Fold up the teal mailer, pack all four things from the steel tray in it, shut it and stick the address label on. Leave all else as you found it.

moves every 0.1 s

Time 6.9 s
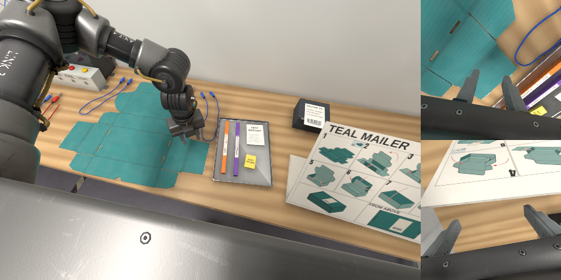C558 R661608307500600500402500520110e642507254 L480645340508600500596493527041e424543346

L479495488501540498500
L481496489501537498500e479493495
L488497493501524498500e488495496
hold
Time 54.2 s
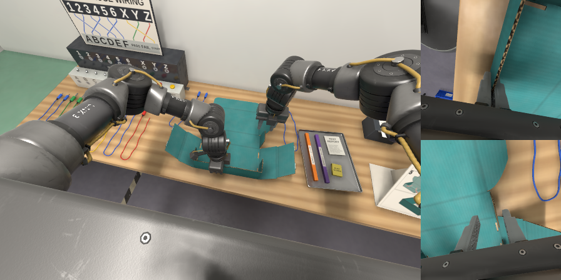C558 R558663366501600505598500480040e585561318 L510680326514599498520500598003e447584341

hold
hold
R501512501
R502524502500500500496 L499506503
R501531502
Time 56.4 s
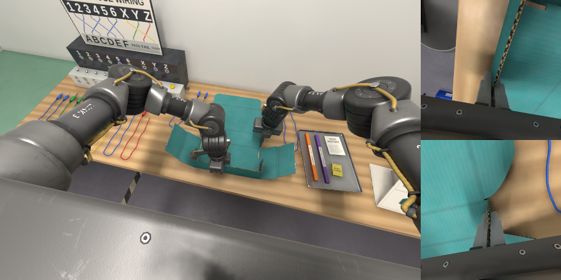C558 R559679366504598519598500481002e585574316 L510680326514599498520500598003e448584341

R501493494520499497500
R500493493521499496500
R499494492521499496500e522506491
R499495492521499496500e517514490
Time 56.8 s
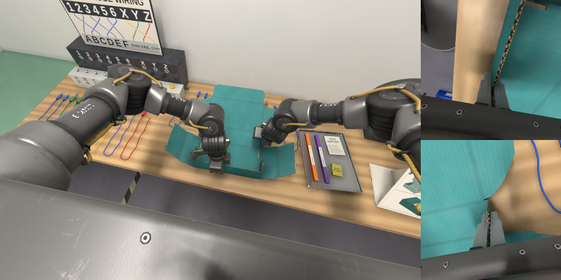C558 R558676363509588547598500481002e595572313 L510680326514599497520500598003e447584341

R499496491521499496500e513515491
R498496491522499495500e509516492
R499497491520499496528e508519490
R499499494513500497500e505514493
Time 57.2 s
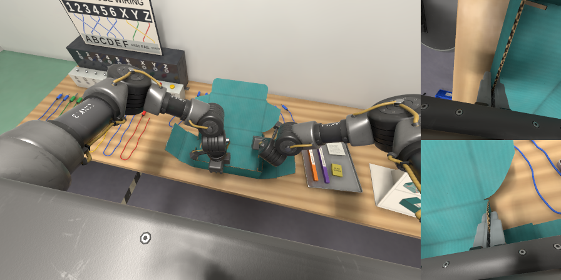C558 R558674359514570570598500481009e600579309 L510680326514599498520500598003e447584341

hold
hold
hold
hold
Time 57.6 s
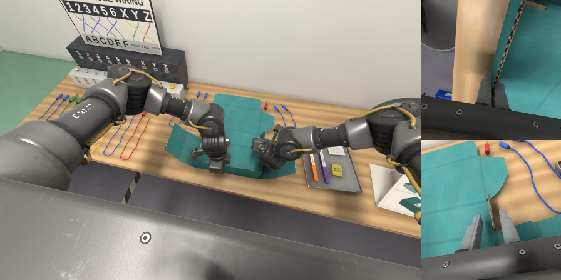C558 R558674359514568572598500481030e600581308 L510680326514599498520499598003e447584341

R500499499499500501509
R498489491494504503500
R497476483488509506500e515510489
R499473484486516509509e504507496
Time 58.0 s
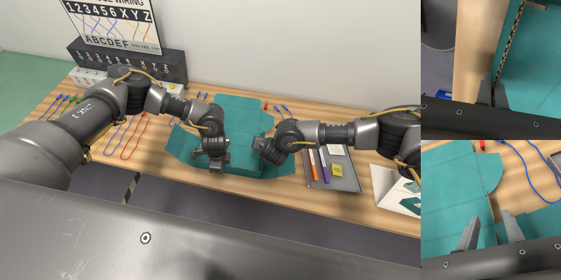C558 R556668354515576563596504473046e604583306 L510680327514599498520499598003e447584341

R503481495487525512500e489502505
R504491504487533514509e480494512
R503496507488536515500e477481517
R503497508489536515508e478469519
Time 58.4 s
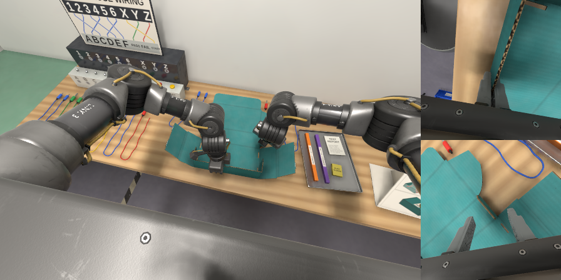C558 R558664355521589541572514432064e598580309 L510680326514599498520499598003e447584341

R503497508489536514500e480467517
R502496509489535514509e485478511
R500497509489535515500e489485507
R501498509489535515508e492492504
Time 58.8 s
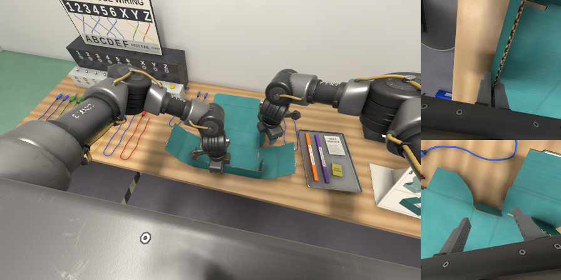C558 R559663359515597516526512404081e592570315 L510680327514599498520499598003e447584341

R500500510490535515500e493500502
R500506509491531513504
R500517509493525511500
R499527507496515507500
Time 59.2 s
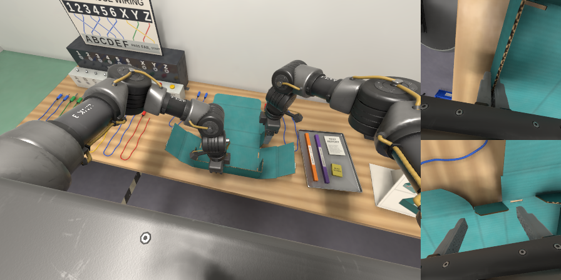C558 R559667362501600501484501401086e588572315 L510680326514599498520499598003e447584341

R500534505498507503500
R500530500
R499517493
R498503489
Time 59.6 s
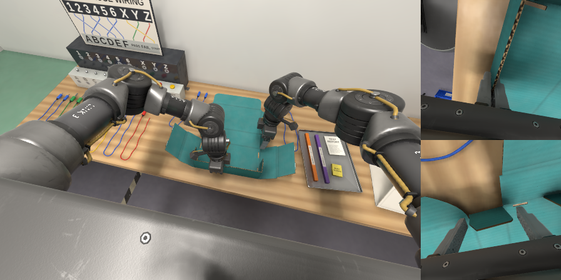C558 R558676361500600500481500402086e584580314 L510680326514599498520499598003e447584341

R498496488
R498493488
R497491487
R497490485 L499505501
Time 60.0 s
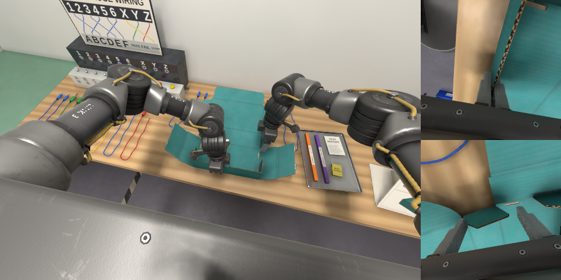C558 R557673356500600501481501402087e590579312 L510680326514599497520500598003e447584341

R497491483
R497493482499499500495
R497496481
R496498479e510497497
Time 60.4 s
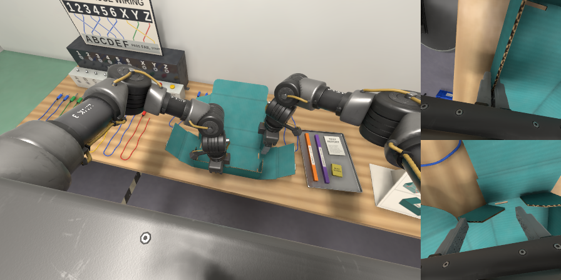C558 R556669350501600503481503402083e596577311 L510680326514599497520500598003e447584341

R497500478e508494499
R497503478e506495499
R497505479496500501500
R497507480
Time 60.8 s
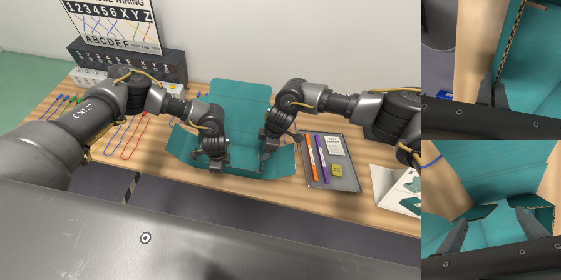C558 R555667343500600503481503402083e600575310 L510680327514599498520500598003e447584341

R498509482
R499510485497500500496
R499510488
R500510492497500500490
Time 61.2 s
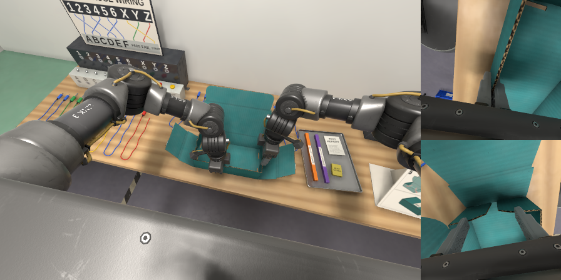C558 R554668338501600503481503402080e602576309 L510680327514599498520499598003e447584341

R501509496
R501507499497500501494
R501507499
hold
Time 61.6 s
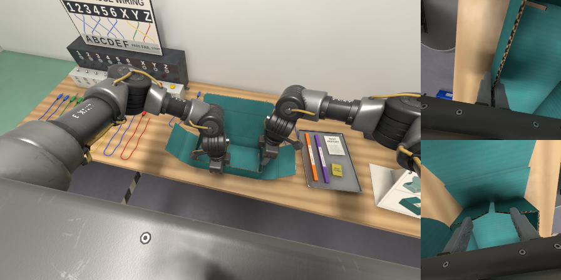C558 R554669337500600501481501402066e602577309 L510680327514599498520499598003e447584341

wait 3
L500503501499499500521
L499497501
L498477501
L496455501500500500500
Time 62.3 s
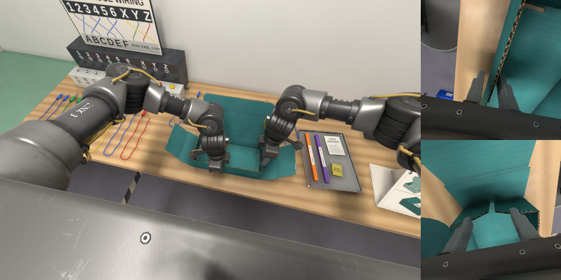C558 R554669337500600501481501402066e602577309 L509676326514599497520500598024e446582342

L487448504503505499500e483460513
L476454508506512497497
L462469514510520495500
L451483518513527493500
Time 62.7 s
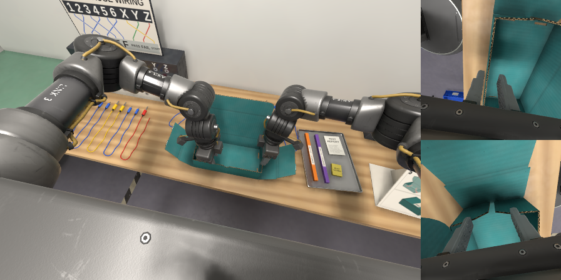C558 R553669337500600501481501402066e601577309 L500658329518598504535490593021e433568346

L446490520515530492500
L445490520516530492493
L446490520516531492500
L447491519516531492500e410498456
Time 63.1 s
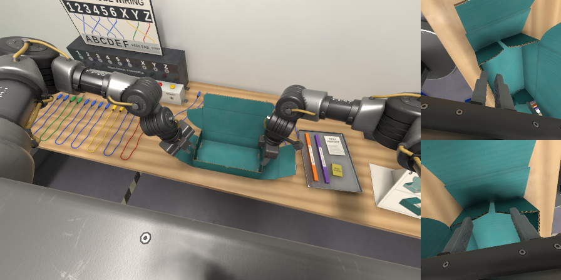C558 R554669337500600501481501402066e602577309 L477653337533593514568466565014e397566338

L450496518516532492500e420499450
L452501518517533491500e432501447
L457508517518534490500e447502451
L460513516519535490500
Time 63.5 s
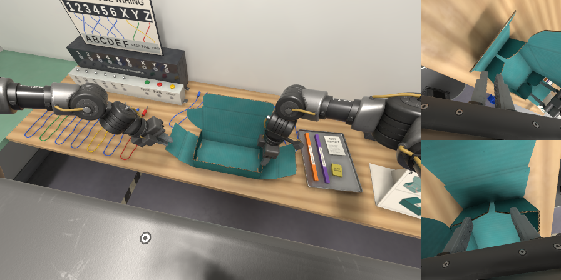C558 R554669337500600501481501402066e602577309 L458653344552584515582446519014e369566318

L465521516518534491500
L470530518517532492500
L487540522512522494500
L503545524506510497500
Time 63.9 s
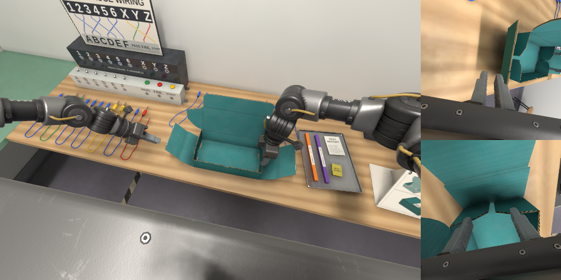C558 R554669337500600501481501402066e602577309 L446664352566575508573438472014e366571313

L509533517
L506514508
hold
hold
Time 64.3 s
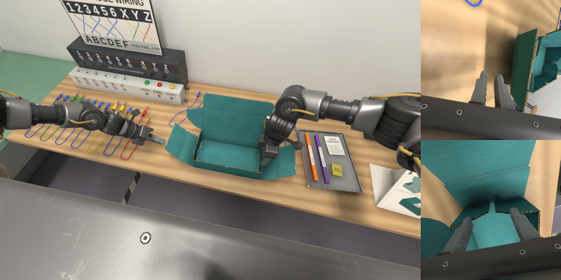C558 R554669337500600501481501402066e602577309 L448673356567574508572438469014e371577317

hold
hold
hold
L502501502
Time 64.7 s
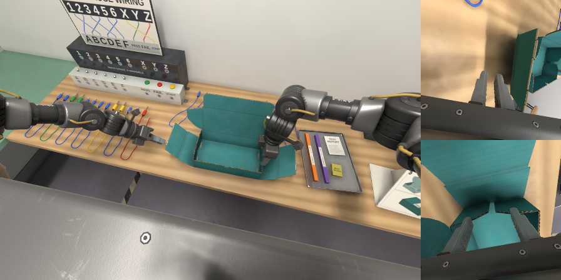C558 R554669337500600501481501402066e602577309 L448673356567574508572438469014e371577317

hold
hold
hold
L516503505500500500524
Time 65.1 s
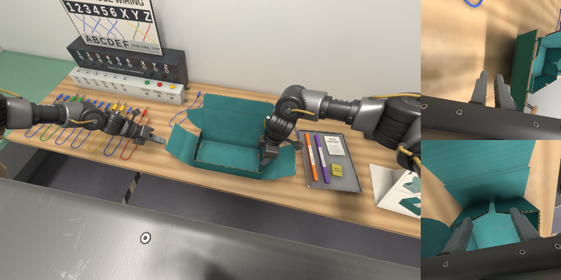C558 R554669337500600501481501402066e602577309 L448673356567574508572438469014e371577317

L530505509500500500540
L534500507500501500540
L529492502500500500540e512498512
L528485497501500501540
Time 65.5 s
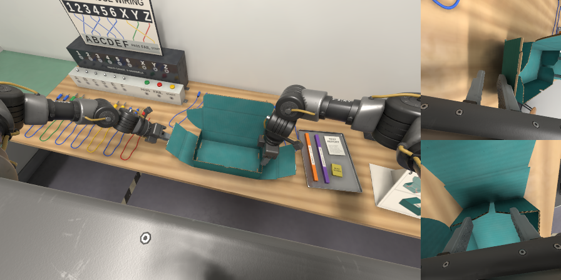C558 R553669337500600501481501402066e602577309 L461672358567574508572438469031e377578322

L530483496502500501539
L532485496503500501500
L533488495503499501500
L531493496503499501500
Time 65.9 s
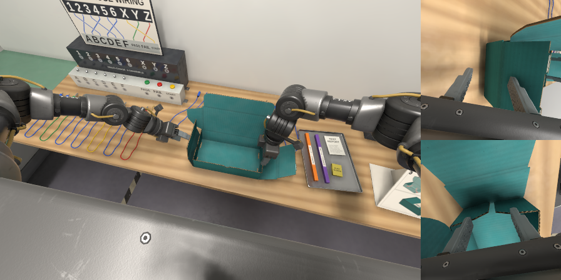C558 R554669337500600501481501402066e602577309 L474665355566575512573441467062e381577326

L530498496502500500506
L528504496502500500500
L526508496502500501494
L523510493503499502500
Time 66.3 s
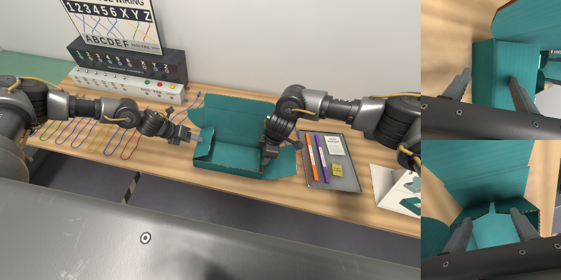C558 R554669337500600501481501402066e602577309 L485667353565575514574442465062e388581329

L521511490504498505496
L517513491506495512500e526506512
L514513495508493518500e536502518
L509513498509492519500e538503517
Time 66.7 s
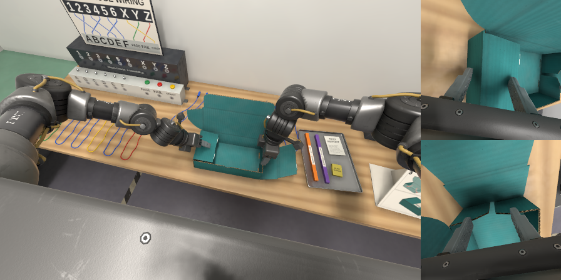C558 R554669337500600501481501402066e602577309 L491671350550583527585460467063e398583333

L504515500509493517491e536507512
L500517501507493515500e535507510
L497518502504493515478
L495519502499494515500
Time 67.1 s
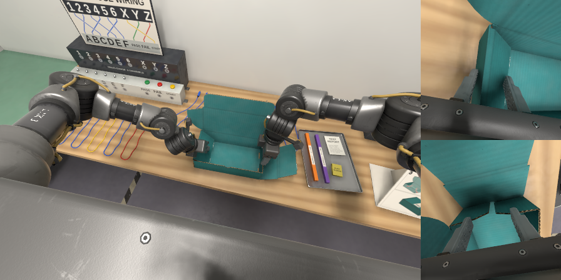C558 R554669337500600501481501402066e602577309 L491676351530587538594479472046e413586338

L497521500494495515490
L494521497492495515481
L490517494491495514471
L490512494493497509500
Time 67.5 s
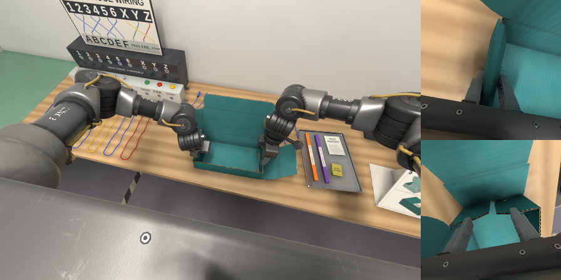C558 R554669337500600501481501402066e602577309 L488681350510594532598496480026e426587340

R501507500 L489512495
L490512496497500504500
L491512497
hold
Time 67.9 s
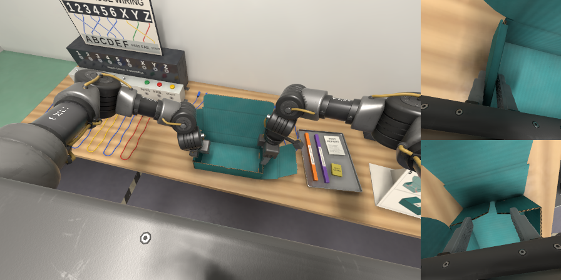C558 R554669337500600501481500402066e601577309 L487681350509595530598497481019e426586340

hold
hold
L492509497
L491507497
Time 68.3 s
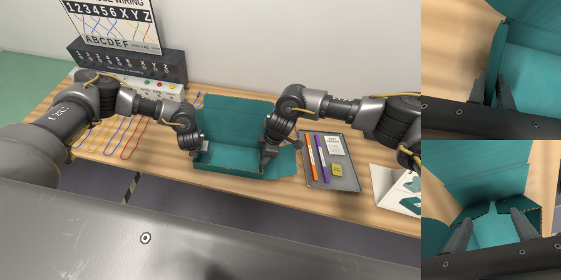C558 R553669337499600500481500402066e601577309 L487681350509595530598497482016e426586340

hold
L495506499
hold
hold
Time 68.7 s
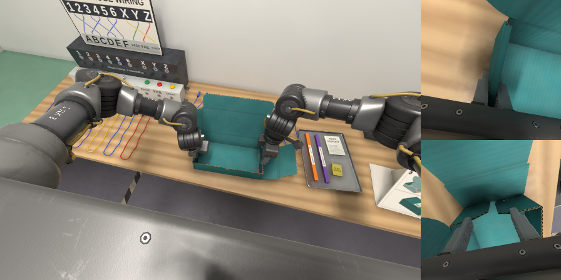C558 R553669337500600501481500402066e601577309 L486681350506595530598499482009e427586340

L497515499498500501497
L498522499
L498525499498501501504
L499524499
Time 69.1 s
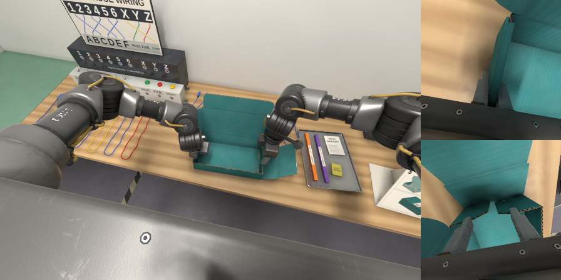C558 R554669338500600500481500402066e601577310 L486684350505595530598500482009e428588341

L499521500
L499517500498501500515
L498507500
R500501502 L501502502500500500500
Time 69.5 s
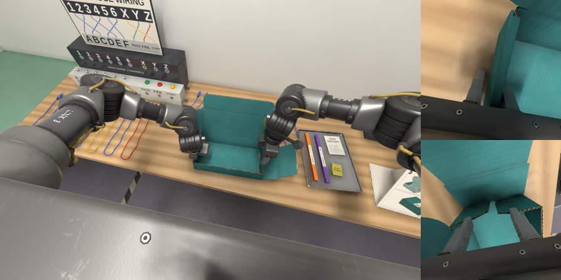C558 R554669337500600500481500402065e602577310 L486686349505596529598500481023e428589340

hold
hold
R501502501 L499502501500500500492
hold
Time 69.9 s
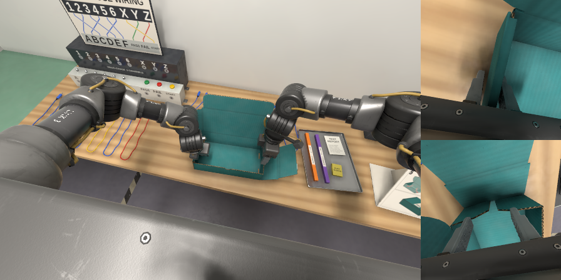C558 R553669337500600500481500402066e601576309 L486686349505596529598501482017e428589339

hold
L498499499500501500508
L496494498
L497478498500500499500
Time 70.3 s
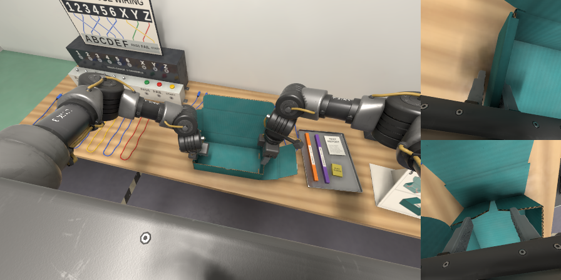C558 R553669337500600500481500402066e601576309 L485684348505596529598501481024e428588339

L500461500
L501452501
L501455501500500502476e505467512
L503470502499498507500e528469511
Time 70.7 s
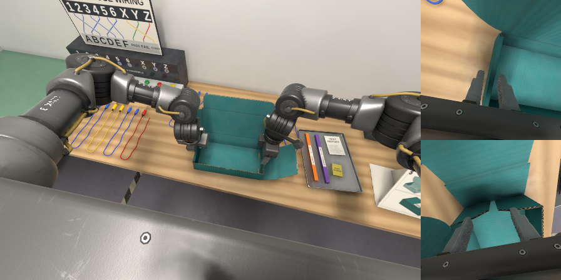C558 R554669337500600500481500402066e601577309 L485666348505596529598501481024e427578343

L505487504498497513500e547473509
L505501503498497513500e546484504
L504506502499497510500e536493500
L501510500e522500498
